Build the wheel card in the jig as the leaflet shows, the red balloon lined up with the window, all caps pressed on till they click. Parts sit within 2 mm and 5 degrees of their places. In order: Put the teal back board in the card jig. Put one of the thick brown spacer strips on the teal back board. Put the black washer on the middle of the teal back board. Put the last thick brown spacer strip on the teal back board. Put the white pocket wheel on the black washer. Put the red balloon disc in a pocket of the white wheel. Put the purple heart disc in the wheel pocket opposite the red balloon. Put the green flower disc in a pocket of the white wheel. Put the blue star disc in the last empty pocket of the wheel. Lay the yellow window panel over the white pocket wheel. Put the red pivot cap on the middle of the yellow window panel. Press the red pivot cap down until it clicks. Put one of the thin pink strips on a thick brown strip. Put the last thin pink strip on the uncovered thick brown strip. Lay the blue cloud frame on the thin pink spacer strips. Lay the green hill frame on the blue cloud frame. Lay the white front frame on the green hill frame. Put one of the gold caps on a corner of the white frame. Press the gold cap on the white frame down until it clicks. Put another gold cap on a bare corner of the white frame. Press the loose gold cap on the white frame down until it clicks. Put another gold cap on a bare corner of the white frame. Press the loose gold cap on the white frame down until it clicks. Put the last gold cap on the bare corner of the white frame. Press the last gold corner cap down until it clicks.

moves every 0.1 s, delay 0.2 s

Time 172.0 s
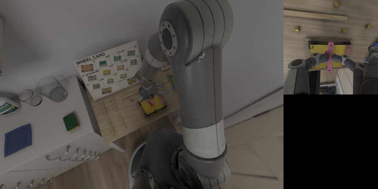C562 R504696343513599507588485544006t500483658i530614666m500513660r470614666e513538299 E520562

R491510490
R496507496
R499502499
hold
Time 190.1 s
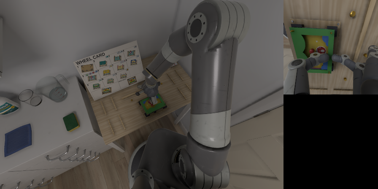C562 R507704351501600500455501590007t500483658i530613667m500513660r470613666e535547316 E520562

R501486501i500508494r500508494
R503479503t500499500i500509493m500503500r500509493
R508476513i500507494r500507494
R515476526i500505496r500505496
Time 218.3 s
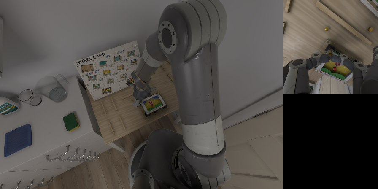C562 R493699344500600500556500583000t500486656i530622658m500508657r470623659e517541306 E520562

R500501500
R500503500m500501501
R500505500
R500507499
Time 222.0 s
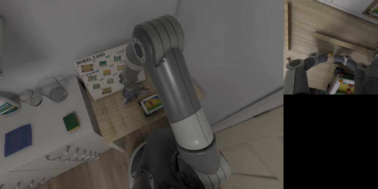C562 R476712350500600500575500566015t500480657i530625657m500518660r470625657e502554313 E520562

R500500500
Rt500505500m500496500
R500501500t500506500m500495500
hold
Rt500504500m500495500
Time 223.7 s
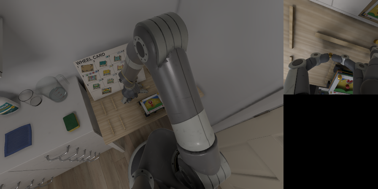C562 R477704349500600501577500564005t500484658i530617664m500512660r470617664e505549308 E520562

R534478466499528500500
R539489461499533500500
R539497462499534500500
R534501467499529499500
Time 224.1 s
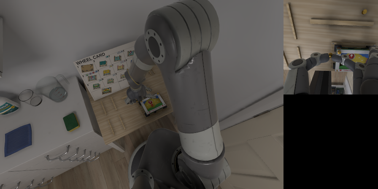C562 R490694336499600501595500531005t500484658i530616664m500512660r470616664e511536296 E520562

R527502473500522499500
R518505481500514500500
R511508489500507500500
R506506496499503499500
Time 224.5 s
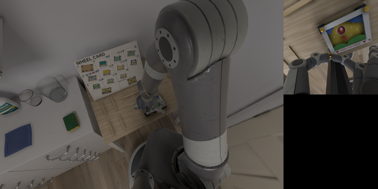C562 R503695323499600501600501494004t500484658i530616664m500512660r470616664e514533292 E520562

R501502499
hold
hold
R501502501
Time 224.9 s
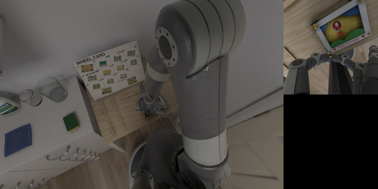C562 R503696323500600500600500493004t500484658i530616664m500512660r470616664e513533292 E520562

R501505501
R501508500
R501509500
R500509500
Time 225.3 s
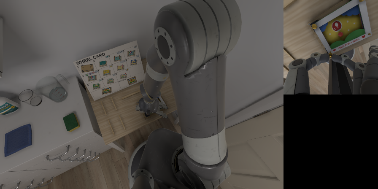C562 R504698323500600500600500493004t500484658i530616664m500512660r470616664e513535294 E520562

R500509500
R500506500
hold
hold
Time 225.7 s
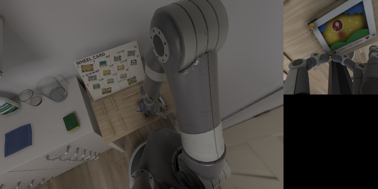C562 R504702323500600500600500493005t500484658i530616664m500512660r470616664e512537298 E520562

Rm500499500
Rt500500499m500499500
Rt500498500m500502500
Rt500497500m500503500
Rt500496500m500505500
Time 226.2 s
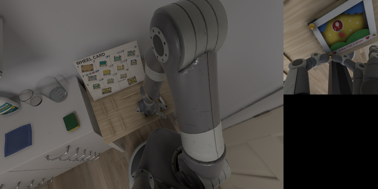C562 R504702323500600500600500493005t500484658i530616664m500512660r470616664e512537298 E520562

hold
Ri500503497m500503500r500503497
Ri500506495r500506495
Ri500507494r500507494
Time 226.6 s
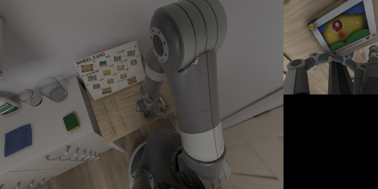C562 R504702323500600500600500493013t500480658i530616664m500517660r470616664e512537298 E520562

R500499500i500506495r500506495
R500497500
R500493500i500502498r500502498
R500493500
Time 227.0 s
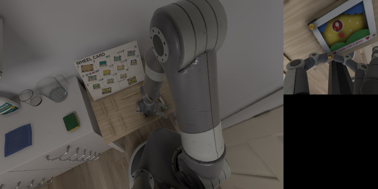C562 R504701323500600500600500493014t500480658i530623658m500518660r470623658e512537297 E520562

Ri500501499r500501499
hold
hold
Rt500505500m500496500
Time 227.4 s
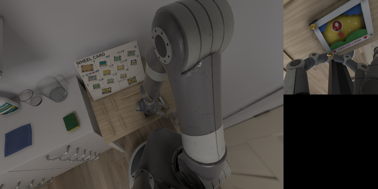C562 R504699323500600500600500493014t500480658i530624657m500518660r470624657e512536296 E520562

hold
Rm500496500
Rt500501499m500498499
Rt500505497i500495504m500491495r500495504
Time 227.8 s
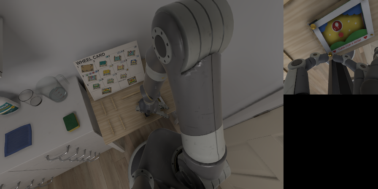C562 R504700323500600500600500493006t500484658i530625657m500514660r470625657e512536296 E520562

Rt500500499i500500501m500498499r500500501
Rt500504498i500495504m500492497r500495504
Rt500499501i500502498m500501502r500502498
Rt500503499i500497503m500495498r500497503
Rt500499502i500503497m500504503r500503497
R500501500
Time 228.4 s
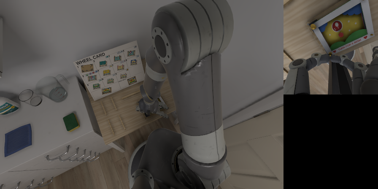C562 R504700323500600500600500493000t500486656i530622659m500508657r470622659e512536296 E520562

R500503500
R500505500
R500507499
R501508499
R501511500
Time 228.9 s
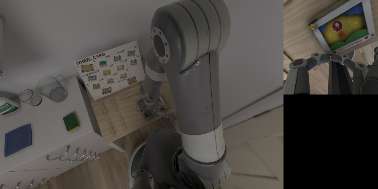C562 R503701323500600500600500493003t500486657i530624657m500512659r470624657e512537297 E520562

R501514500t500500501m500499500
R502516499t500502501i500499502m500496500r500499502
R502517499i500498502r500498502
R502517499i500496504r500496504
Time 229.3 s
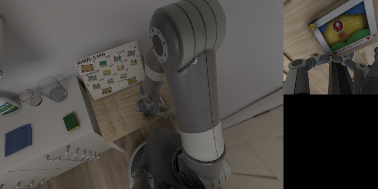C562 R503702324500600501600500493004t500485654i530624657m500513656r470624657e511538299 E520562

R502517499i500494505r500494505
Ri500495504r500495504
hold
hold
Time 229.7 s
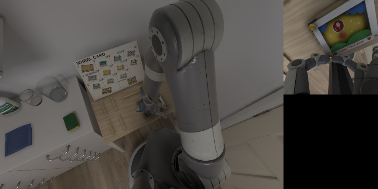C562 R503703324500600501600500493005t500485652i530619662m500514654r470619662e511538300 E520562

R502504499t500501502m500497502
R502493499t500501500i500501499m500499500r500501499
R502490499
R501488500t500498500i500503498m500502500r500503498
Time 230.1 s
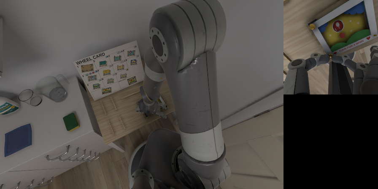C562 R504701323500600500600500493003t500486654i530618663m500512656r470618663e512537297 E520562

R500485504t500496503i500504497m500504503r500504497e508491490
R498483512t500495504i500505496m500504504r500505496
R496489528t500495504m500504504
R493496544
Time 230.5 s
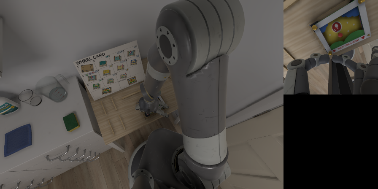C562 R503695325500600500600500493008t500483655i530622660m500515657r470622660e515533292 E520562

R492500556m500502501
R492500560i500501499r500501499
R492500561m500501500
R491501561i500501499r500501499
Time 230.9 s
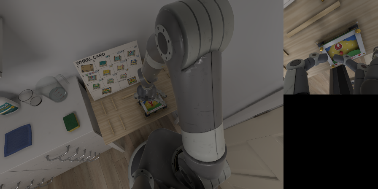C562 R500693352500600500600500493014t500480657i530624658m500518660r470624658e513539301 E520562

R492505559
R493510554
R494518541
R496524528
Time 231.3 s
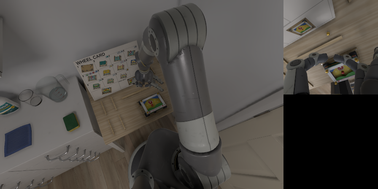C562 R497696374501600499600499493014t500480658i530625657m500518660r470625657e511550313 E520562

R498523514
R499519505
R500511500
hold
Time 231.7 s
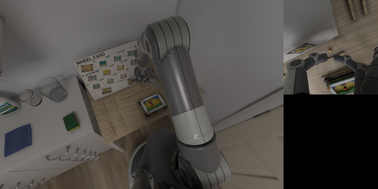C562 R496706382500600499600499493014t500480658i530625657m500518660r470625657e509560321 E520562

R500499500501499500500
hold
R500501499
R500506499
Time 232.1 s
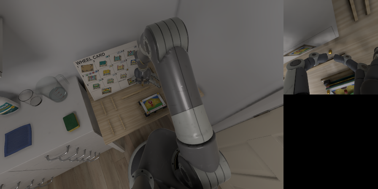C562 R496706382500600500600500494014t500480658i530625657m500518660r470625657e509560321 E520562

R500510499500501500500
R500511500
R500510500
R500506500
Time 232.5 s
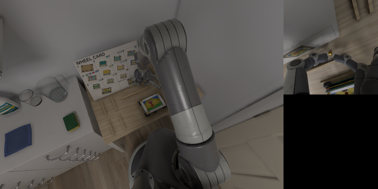C562 R496710382501600500600499493014t500480658i530625657m500518660r470625657e509563322 E520562

R500502500
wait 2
Rt500504500m500496500
R500501500t500505500
Rm500496500
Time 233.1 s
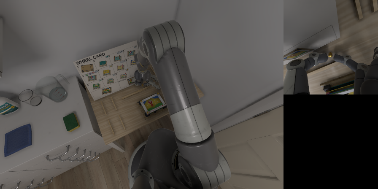C562 R496711382500600500600500493012t500481658i530625657m500517660r470625657e508564323 E520562

Rt500504500m500495500
Rt500503500
Rt500500501m500499500
Rt500500499i500498502m500498498r500498502
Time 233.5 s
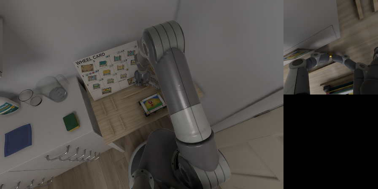C562 R496712382500600500600500493005t500485658i530625657m500513660r470625657e508564323 E520562

Ri500495504r500495504
R501498500t500501499i500493506m500497499r500493506
R501495500i500494505r500494505
R500490500
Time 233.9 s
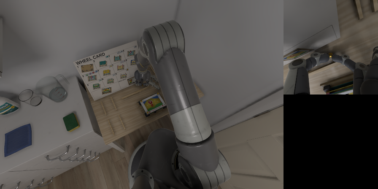C562 R496711382500600500600500493005t500484658i530620661m500513660r470620661e508564323 E520562

R500485499i500497502m500498499r500497502
R504477495
R509470489
R518469479e518469481
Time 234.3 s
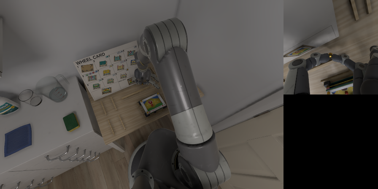C562 R497703381500600501600500493005t500484658i530616664m500513660r470616664e510559320 E520562

R527474468e522467478
R534484461e521471478
R536492457e520476480
R536497457499500500500e520480482
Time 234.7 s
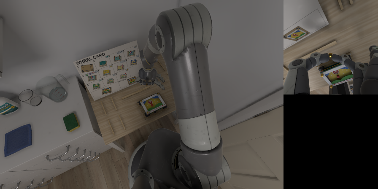C562 R507694368500600501600500493005t500484658i530616664m500513660r470616664e518545310 E520562

R536499457
R535500459
R531500464
R526501470
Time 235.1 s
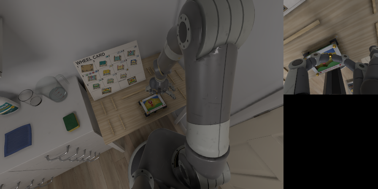C562 R525693347500600501600500493005t500484658i530616664m500513660r470616664e527536302 E520562

R521503475
R514506483
R507509491
R503507497
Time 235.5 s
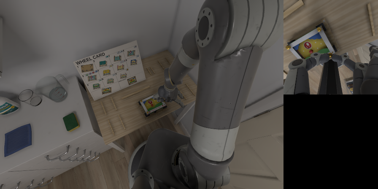C562 R532694338500600501600500493005t500484658i530616664m500513660r470616664e532534300 E520562

hold
R500500500
hold
hold
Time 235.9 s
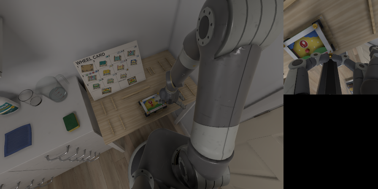C562 R533696337500600500600500493005t500484658i530616664m500513660r470616664e533535301 E520562

R500502500
R500505500
R500508500
R500509500
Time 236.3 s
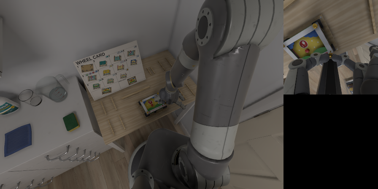C562 R533697337500600500600500493005t500484658i530616664m500513660r470616664e532535302 E520562

R500510500
R501509500
R501505500
hold
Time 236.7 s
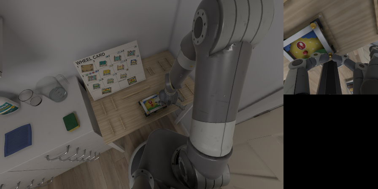C562 R533701337500600500600500493005t500484658i530616664m500513660r470616664e532538306 E520562

hold
Rt500501500m500499500
Rt500500501m500499500
Rt500498500m500502500
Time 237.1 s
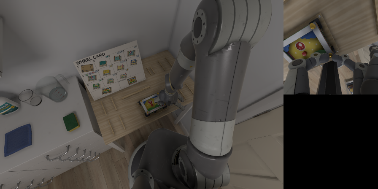C562 R533701337500600500600500493005t500484658i530616664m500513660r470616664e533538306 E520562

Rt500497500m500503500
Rt500496500m500504500
Ri500504497m500504500r500504497
Ri500506495r500506495
Ri500507494r500507495
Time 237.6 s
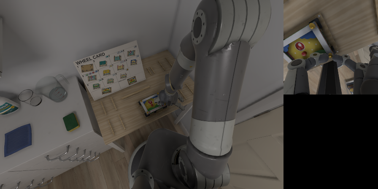C562 R533702337500600500600500493011t500481658i530616664m500516660r470616664e533538306 E520562

Ri500506496r500506496
hold
R500497500r500501499
R500493500
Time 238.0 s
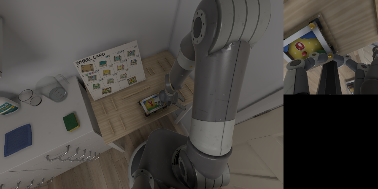C562 R533701337500600500600500493014t500480658i530624657m500518660r470624658e532538306 E520562

R500493500r500502498
Ri500501500
Rr500503497
R500500500
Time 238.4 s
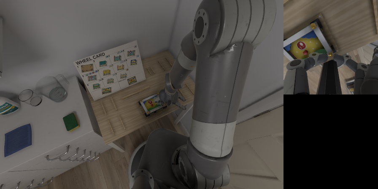C562 R533699337500600500600500493014t500480658i530624657m500518660r470622659e532537304 E520562

hold
Rt500505500m500495500r500502498
hold
hold
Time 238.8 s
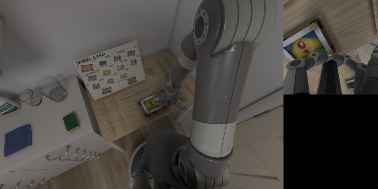C562 R533699337500600500600500493013t500480658i530624658m500517660r470622659e532537304 E520562

Rt500501500m500498499
Rt500504497i500498502m500492495r500500499
Rt500500499i500501499m500498499r500503497
Rt500503498i500498501m500493497r500501499
Rt500500502i500502498m500503503r500506495
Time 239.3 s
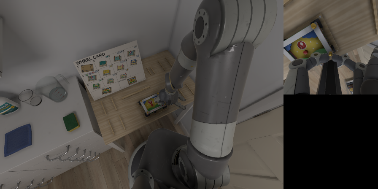C562 R533699337500600500600500493001t500485657i530623659m500510658r470620662e532537304 E520562

Rt500501500i500501499m500498500r500504496
Rt500500502m500504503r500505496
R500502500t500500501i500505496r500504496
R500503500
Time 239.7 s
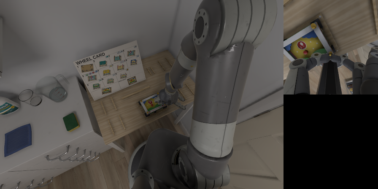C562 R533699337500600500600500493000t500486657i530621661m500509659r470620661e532537304 E520562

R500505500
R500507500r500505496
R500508500
R501511500
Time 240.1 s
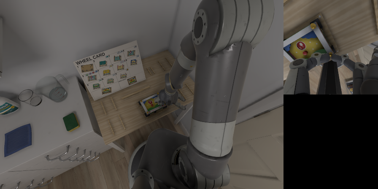C562 R533701338500600500600500493003t500486657i530625657m500512659r470622660e532538306 E520562

R501514499t500499501m500500501r500501499
R501517500t500502501i500497502m500496500r500497503
R501518500t500502501i500495504r500494505
R501517500i500494505
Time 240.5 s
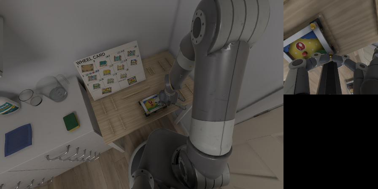C562 R533702338500600501600500493005t500485654i530624657m500513656r470625657e532539308 E520562

R501517500i500495504r500497502
Rr500497502
Rr500497502
Ri500499501
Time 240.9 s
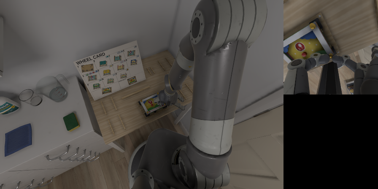C562 R533703338500600501600500493005t500485653i530618662m500514655r470619661e532539308 E520562

hold
R501510500t500501502m500497502r500501500
R501498499t500501500m500499500r500501499
R501491499t500498500m500501500
R501489499t500494500i500502499m500506500r500501499
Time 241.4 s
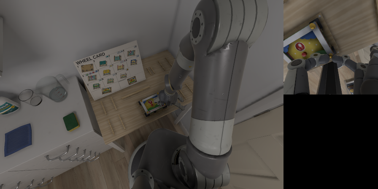C562 R533701337500600501600500493004t500485654i530617663m500512656r470618662e532538306 E520562

R500486500t500484504i500504496m500517503r500504497
R500482501t500479509i500505496m500525513r500505496
R499477501t500476518i500504496m500524520r500504496
R498473501t500469519i500503497m500528518r500503497
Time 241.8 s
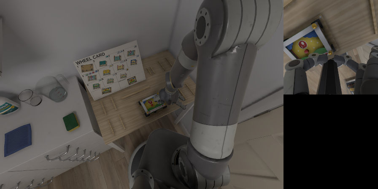C562 R533695337500600500600500493029t500474657i530619662m500526660r470621660e532534300 E520562

R496471503t500467514i500505496m500528510r500503498
R493471505t500466507m500531504
R488475509t500471502i500505496m500530501
R483480513t500469499i500505496m500530500
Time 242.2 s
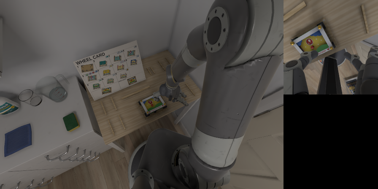C562 R530681339500600501600500493110t500433677i530621660m500566678r470625656e532528289 E520562

R480487516t500480499i500503497m500519500
R478494518
R477498519m500502500
R477500519t500498500i500503497
